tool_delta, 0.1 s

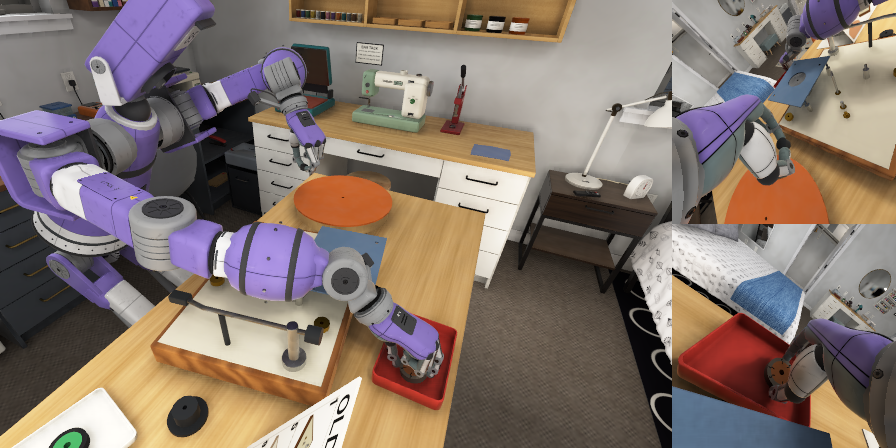R 154 539 359, 14 99 -6, 90 -16 -40, 28, tips 15 17 125, 15 75 126, 6 45 63, -10 43 56. L -61 371 769, 1 100 0, -64 1 77, 5, tips 17 -32 107, 18 -59 108, 6 -45 63, -10 -43 56. Base. Camera 1423, 2 56 83, 100 -3 0

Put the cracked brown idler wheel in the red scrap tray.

R500500500500500500486t501502499i501497499r500500500 L500500500500500500495t504482490i504518488m500500500r500500500 B500500500
